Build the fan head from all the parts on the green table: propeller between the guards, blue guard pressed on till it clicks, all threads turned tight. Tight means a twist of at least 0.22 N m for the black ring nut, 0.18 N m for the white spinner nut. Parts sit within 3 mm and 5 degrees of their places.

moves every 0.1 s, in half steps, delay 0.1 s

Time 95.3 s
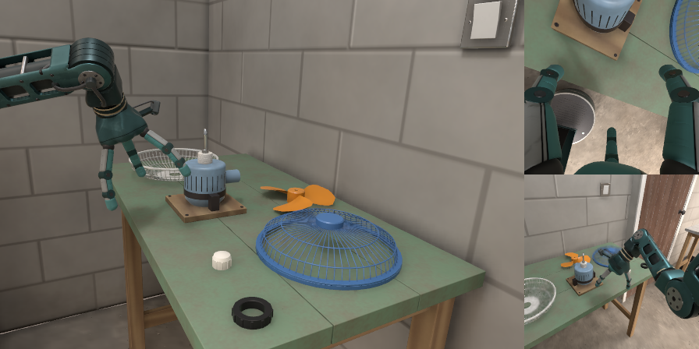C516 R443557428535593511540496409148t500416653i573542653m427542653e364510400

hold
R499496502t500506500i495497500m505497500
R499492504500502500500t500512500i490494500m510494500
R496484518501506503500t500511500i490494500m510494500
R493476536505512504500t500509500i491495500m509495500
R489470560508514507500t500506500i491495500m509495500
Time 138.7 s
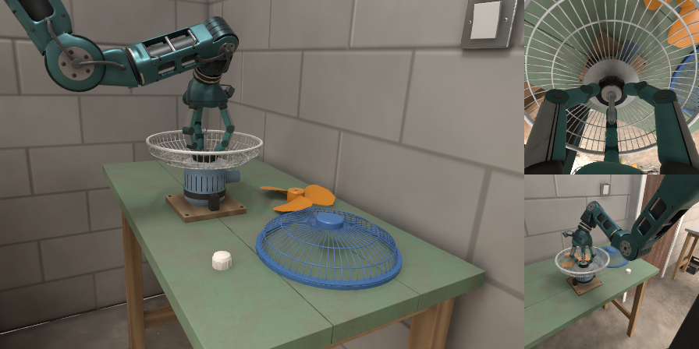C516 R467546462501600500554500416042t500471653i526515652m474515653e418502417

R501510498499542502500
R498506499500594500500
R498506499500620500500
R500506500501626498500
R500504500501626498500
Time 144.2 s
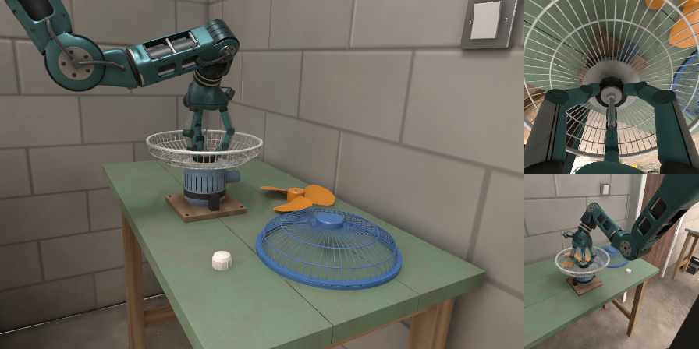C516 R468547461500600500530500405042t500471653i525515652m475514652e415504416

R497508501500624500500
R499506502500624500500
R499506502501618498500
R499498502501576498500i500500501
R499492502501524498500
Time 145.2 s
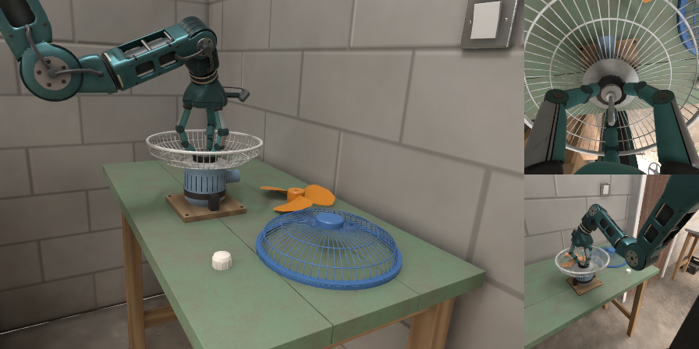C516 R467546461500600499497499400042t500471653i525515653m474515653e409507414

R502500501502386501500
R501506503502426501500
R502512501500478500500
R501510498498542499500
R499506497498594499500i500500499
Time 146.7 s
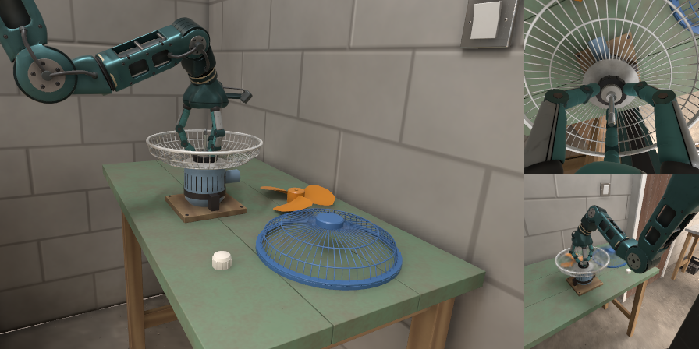C516 R467547461500600499486499401042t500471653i525514652m474515653e409507414

R502498501502378501500
R502500501500386500500
R501506503500426500500
R499512502499478502500i501500500
R501510498499542502500
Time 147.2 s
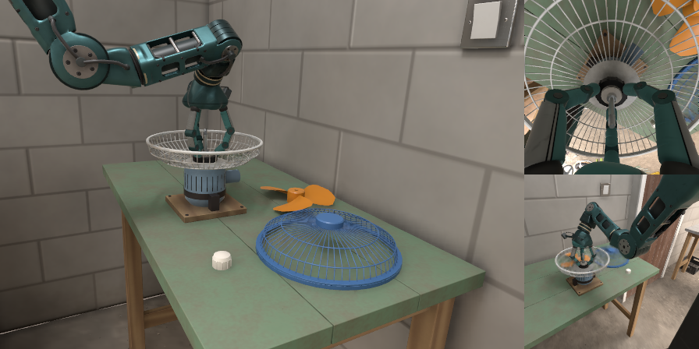C516 R467548462500600500558500418042t500471653i525514652m474515652e419501418

R499508497500594500500
R498506499500620500500
R498506499500626500500
R500506500501626498500
R500504500501618498500
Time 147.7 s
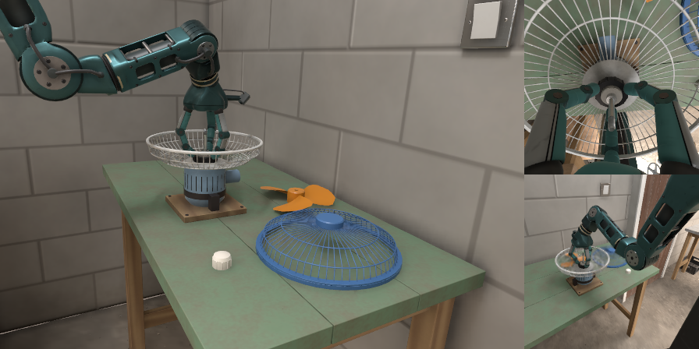C516 R467548462499600500465499406043t500470653i526515652m474515653e407507414

R500496500501576498500
R500490500
R502492501
hold
hold
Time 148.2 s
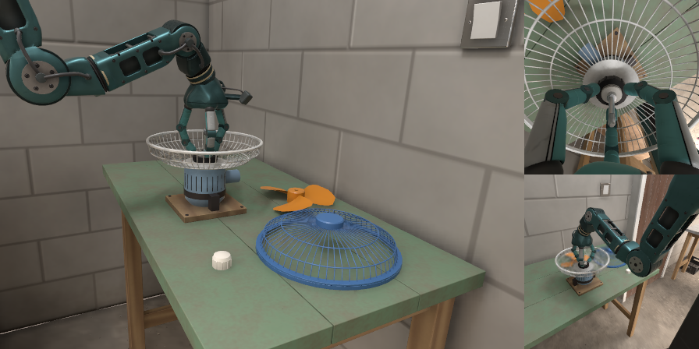C516 R467547462500600500436500423043t500471653i526515652m474515653e403508413

hold
R501500498500452500500
R501500498500404500500
R504498499500382500500
R504500501500380500500
R502500501502378501500
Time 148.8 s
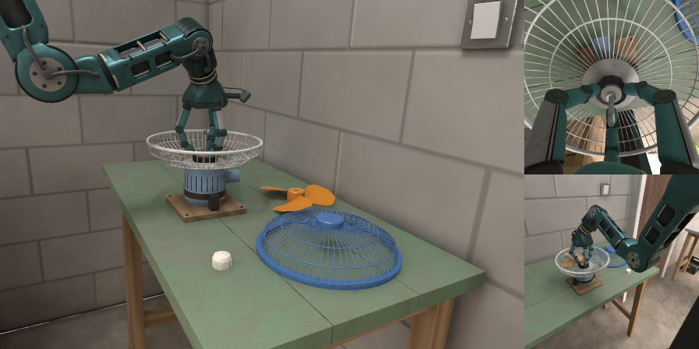C516 R467547461500600499496499400043t500471653i526515652m474515653e412505415

R500500500502386501500
R499506502502426501500
R499512502500478500500
R501510498498544499500
R501506498498594499500
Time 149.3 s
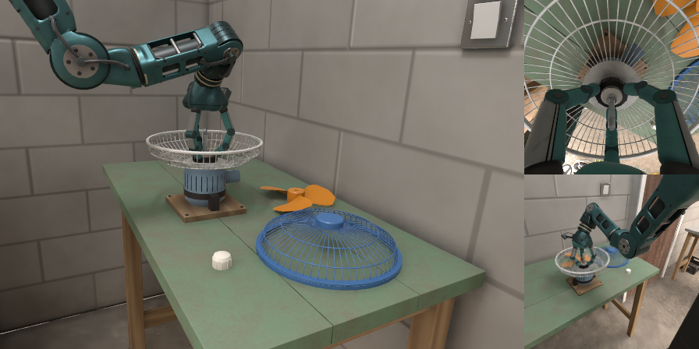C516 R468548462500600500555500416043t500471653i526515652m474515652e418502417

R500506500500618500500
R500506500501624498500
R500506500501626498500
R500504500501618498500
R502496501501576498500
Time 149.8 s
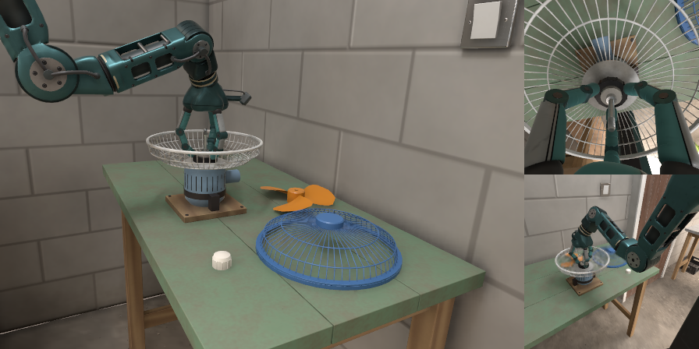C516 R467548462499600499455499411043t500470652i526515652m474515653e405508413

R502492501501524498500
R503492499501458498500
R501496498500408500500
R502498501500384500500
R502498501500380500500
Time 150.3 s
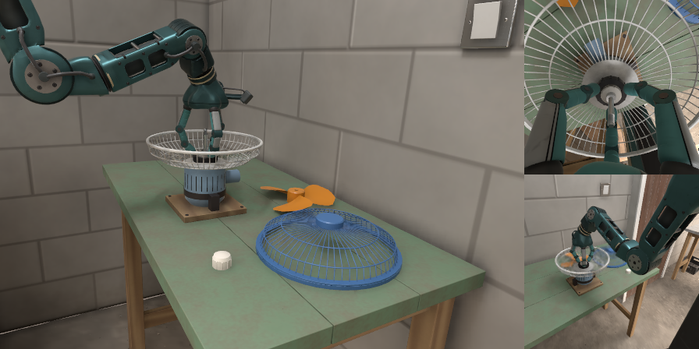C516 R467547461500600499465499406043t500471653i526515652m474515653e406508413

R502498501502380501500
R502500501502388501500
R502508501502426501500
R500512500500478500500
R500510500500542500500
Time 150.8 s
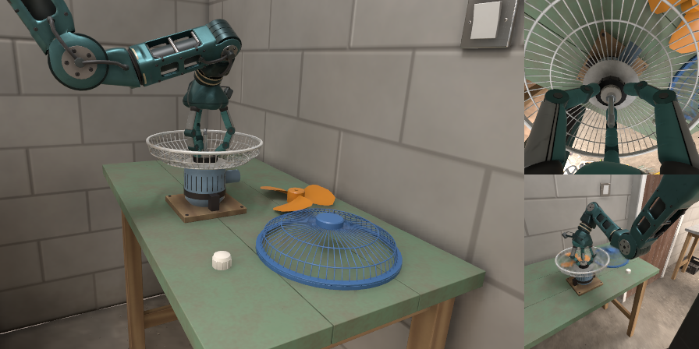C516 R468548462500600500558500419043t500471653i526515652m474515652e419501418

R500508500500594500500
R500508500500620500500
R500508500500626500500
R499508502501626498500
R499506502501618498500
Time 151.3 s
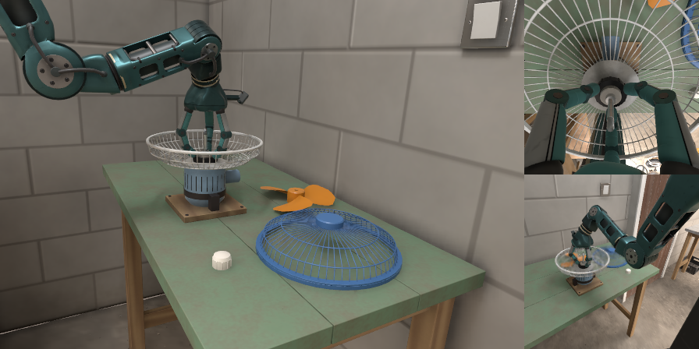C516 R468548461499600499486499401042t500471652i526515652m475515652e409506414

R499498502501576498500
R502492501501526498500
R502492501501476498500
R502496501501442498500
R500498500501424498500
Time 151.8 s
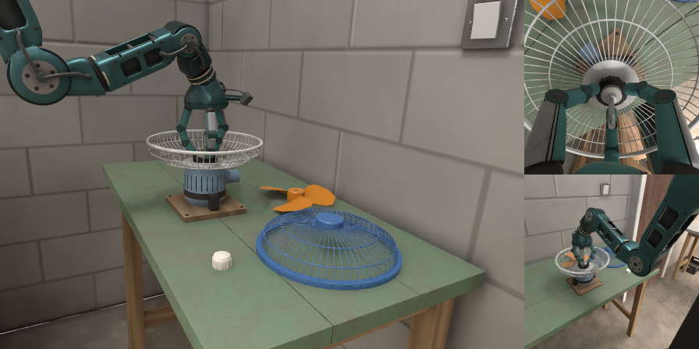C516 R467547462499600500443500418043t500471653i526515652m474515653e404508413

R501500498500426500500
R502506501500452500500
R502512501500484500500
R500512500500528500500
R501506498500562500500
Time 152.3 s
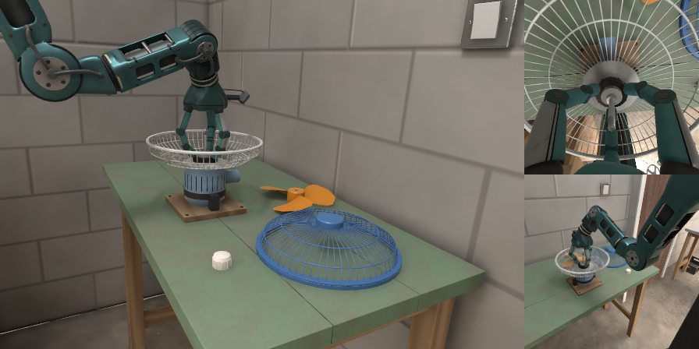C516 R468548462500600500485500401043t500471653i526515652m474515652e408507414

R500506500500578500500
R502504501501576498500
R502498501501550498500
R500492500501522498500
R500492500
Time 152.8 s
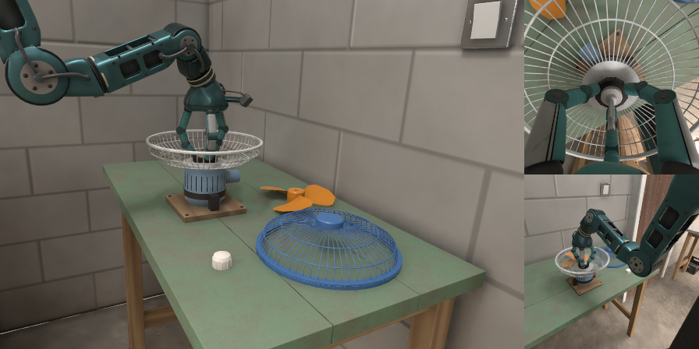C516 R468548462500600500437500423043t500471653i526515652m474515653e403508413

hold
hold
hold
R500498500497450501500
R500498500497402501500
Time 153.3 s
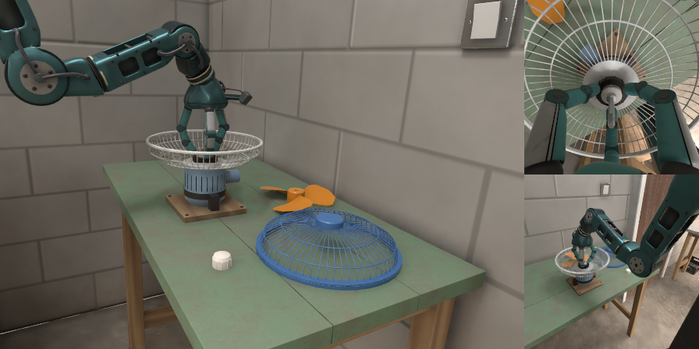C516 R467547461500600499446499416043t500471653i526515652m474515653e404508413

R503498499500382500500
R503500499502380501500
R502500501502378501500
R502500501501386503500
R501506503499426502500
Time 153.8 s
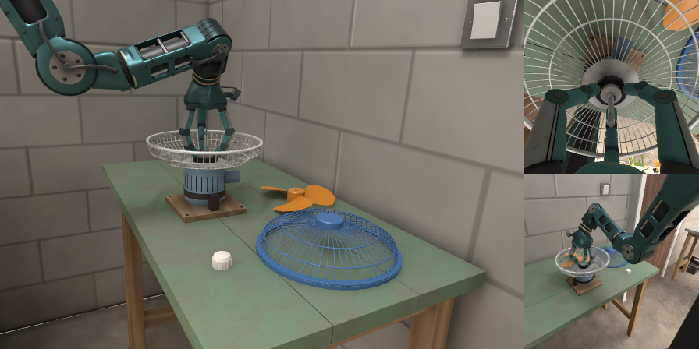C516 R467547461500600500539500408043t500471653i526515652m474515653e415504416

R502512501500476500500
R501510498500542500500
R499506497500594500500
R498506499500620500500
R500504500499626497500
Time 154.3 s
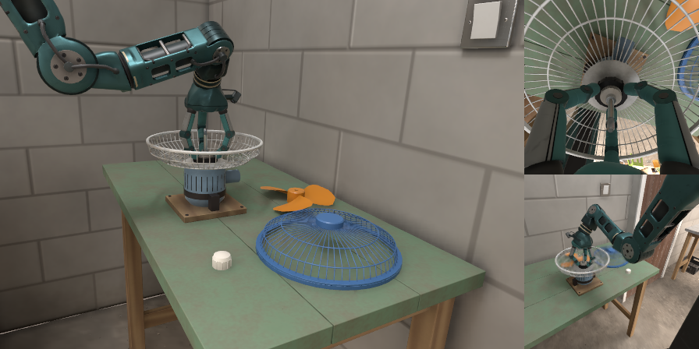C516 R467548461499600499509500400043t500471652i526515652m474515653e412505415

R500504500499626497500
R502502501501618498500
R502496501501576498500
R502490501501524498500
R502492501501470498500
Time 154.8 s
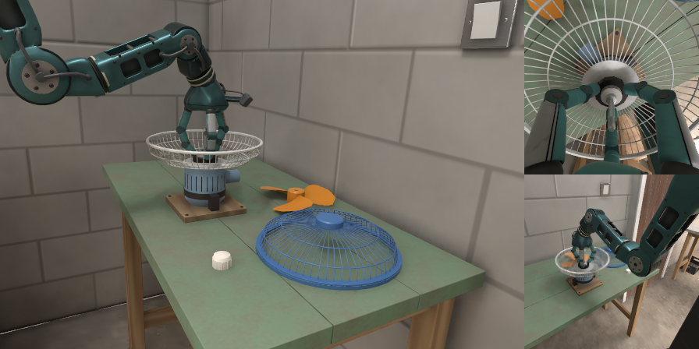C516 R467547462499600499438499422043t500471653i526515652m474515653e404508413

R503496499501430498500
R500498500500412500500
R500498500500408500500
R502500501502408501500
R502502501502412501500
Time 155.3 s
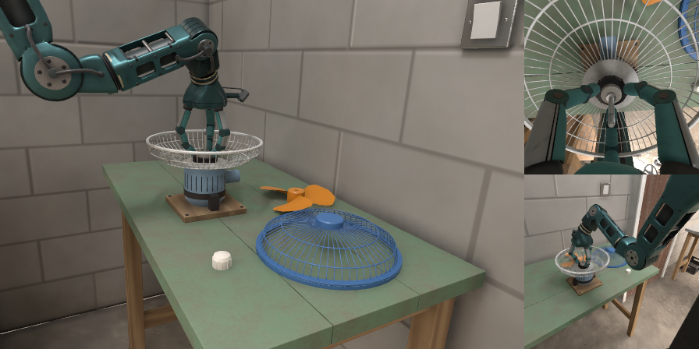C516 R467547462500600500507500400043t500471653i526515652m474515653e412506415

R502506501500442500500
R500512500500482500500
R500510500500534500500
R499506497500574500500
R498506499500592500500
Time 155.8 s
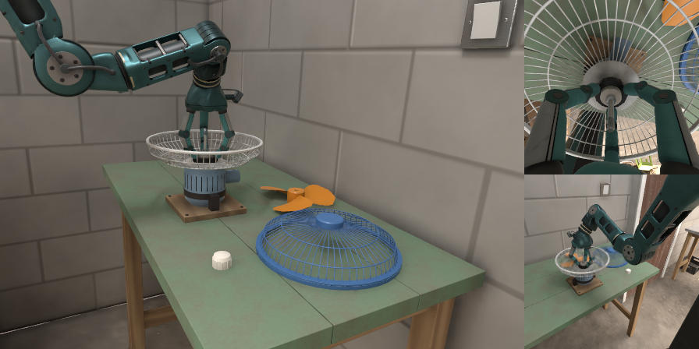C516 R468548461500600500516500401042t500471653i526515652m475515652e414504415

R500506500500596500500
R502504501500598500500
R502502501499590497500
R502496501499558497500
R502490501501524498500
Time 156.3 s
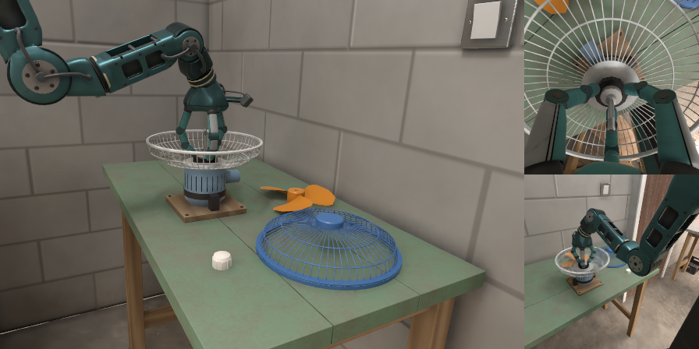C516 R467548461500600499438499422043t500471653i526515652m474515653e404508413

hold
hold
hold
R498498499500452500500t500497500i502501500m498501500
R498498499500402500500t500491500i507504500m493504500
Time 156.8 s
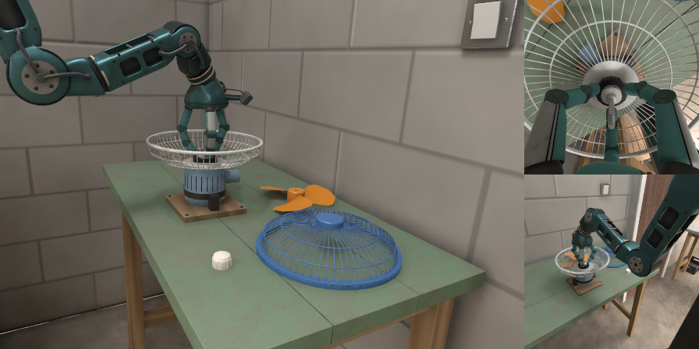C516 R467547462500600500439500421043t500471653i526515652m474515653e403508413

R502498501500380500500t500490500i508505500m491505500
R502502501500378500500
R504508501500376500500
R502514501502386501500
R500516500501428503500
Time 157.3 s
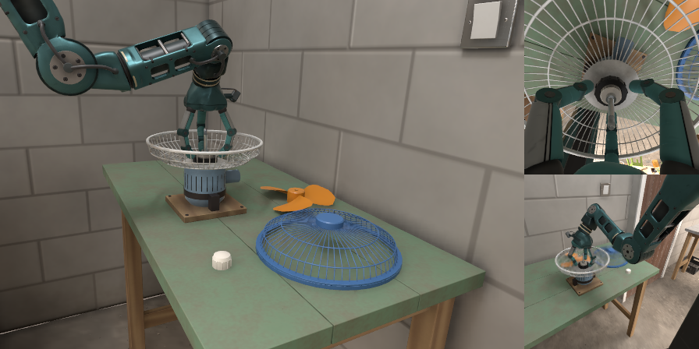C516 R468548461501600499541499409062t500460653i534520652m466520653e415504416

R500516500499472502500
R500512500
hold
hold
hold
Rt500505500i496498500m505497500
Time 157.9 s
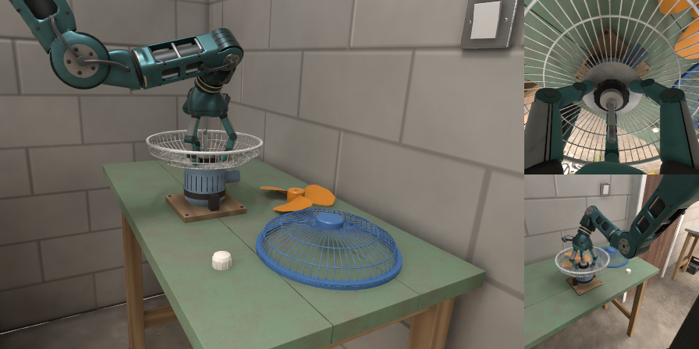C516 R467551462500600499560500420063t500460653i534520652m465520653e420501418

hold
Rt500505500i496498500
Rt500505500i496498500m505497500
Rt500505500i496498500m505497500
Rt500501500i496498500m505497500
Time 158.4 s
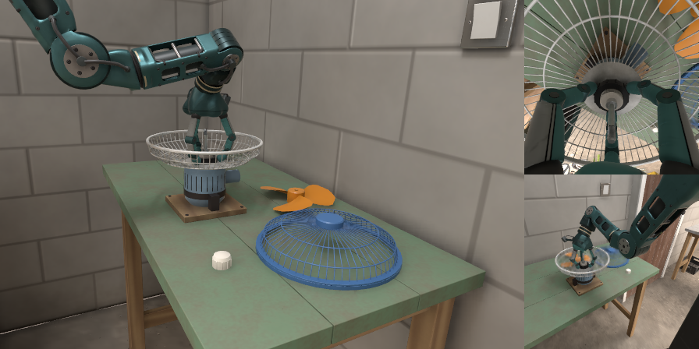C516 R467551462500600499560500420051t500467653i529517652m471517653e420501418

Rt500503499i497498499m504498498
Rt500510497i489494496m512493495
Rt500516494i482489492m519489491
Rt500518493i480488491m522487490
R500498500500512500500
R500498500501534498500m521488491
R500498500501546498500
R499498502500548500500
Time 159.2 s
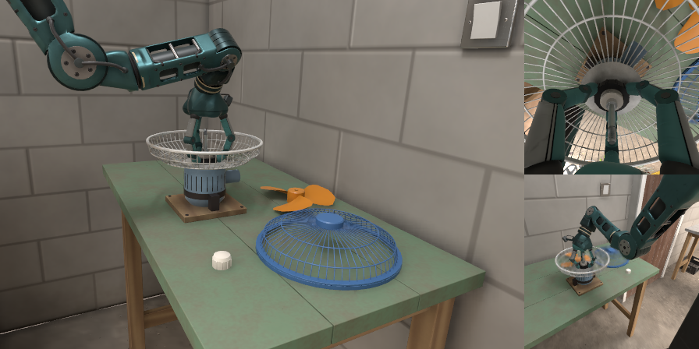C516 R467551462500600499551499414047t500469652i528516652m473516652e418502417

R499500502500546500500
R499500502501544498500
R502498501501544498500
R502498501500544500500
R502500501500546500500
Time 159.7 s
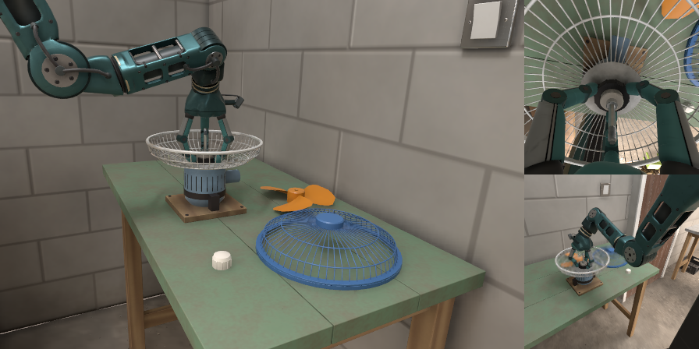C516 R467551462500600500512500401047t500469652i528516652m473516652e412506415

R502500501501546498500
R502498501501538498500
hold
R502500501500510500500
hold
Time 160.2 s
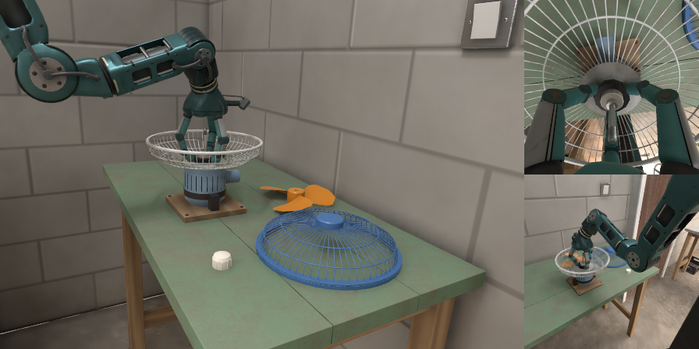C516 R467551462500600500481500402047t500469652i528516652m472516653e408507413

hold
R500498500t500508498i490494497m511493496
Rt500501500i499500500m501500500
R502496501t500499500i501500500m499500500
R500494500t500499500i501501500m499501500
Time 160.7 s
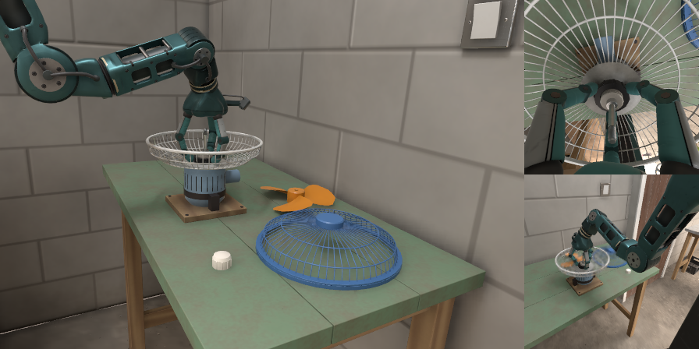C516 R467551462500600500480500402050t500468652i529517652m471517653e408507413

R500490500t500498500i501501500m499501500
R500484500t500498500i502501500m499501500
R506468496504502495500t500491500i507504500m492504499
R513454492508502488500i507504500
R524450485513504481500t500493500
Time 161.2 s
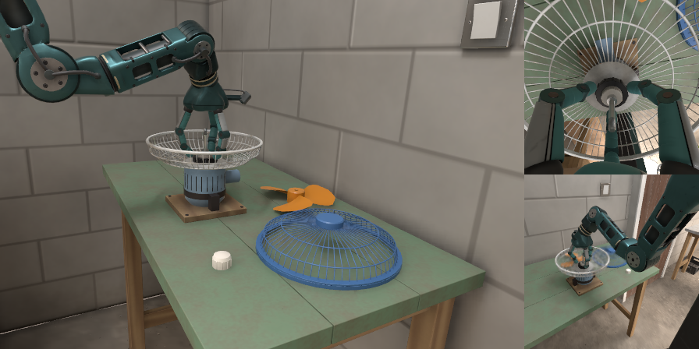C516 R469545461503600502479502402061t500461653i533519652m466519653e407507413

R537450479516506474500m498501500
R550456473516508472500
R561462471513510477500
R575466468506512489500
R585470465496512505500
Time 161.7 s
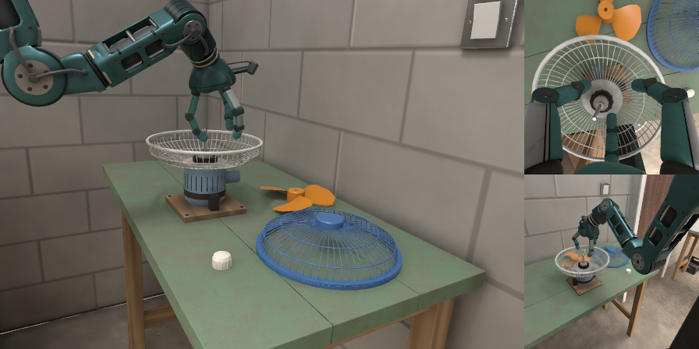C516 R481533455524596513474519405070t500457653i537521652m463522652e409507409

R586480467489512517500
R578490471487510523500
R557498478491506520500
R533502484493504513500
R511502493
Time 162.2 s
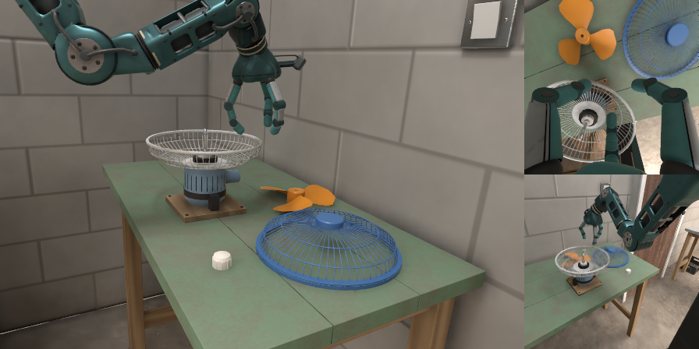C516 R500530448509599504465507407070t500457653i537521652m463522652e429497412

R503500499
R500500500500500500500
hold
hold
B501500501
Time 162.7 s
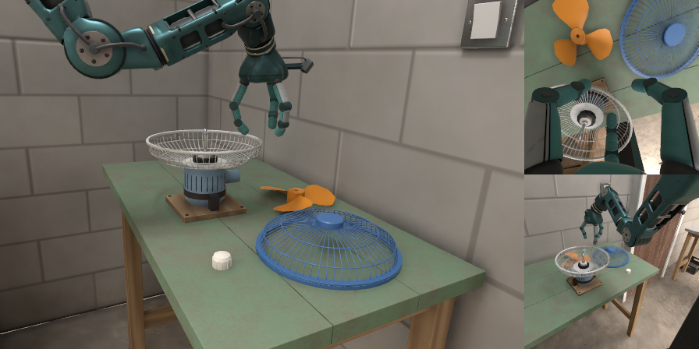C516 R501530447508600503464506407070t500457653i537521652m463522652e430496413

B509500507
B523500518
B539501531
R509508503 B550502541
B555502544
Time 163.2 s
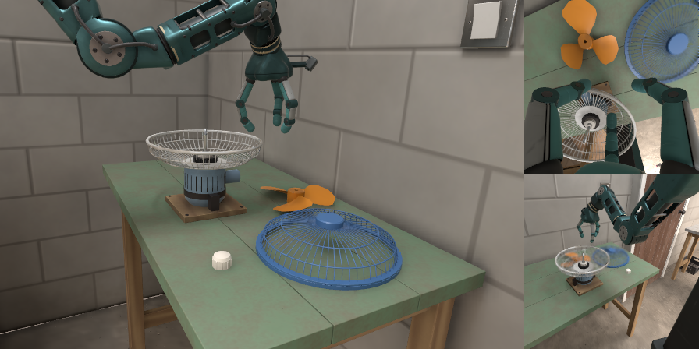C516 R507529456509600504470506405070t500457653i537521652m463522652e443497419

R507506505 B554502541
B546502536
B532501526
B515500512
R491492495
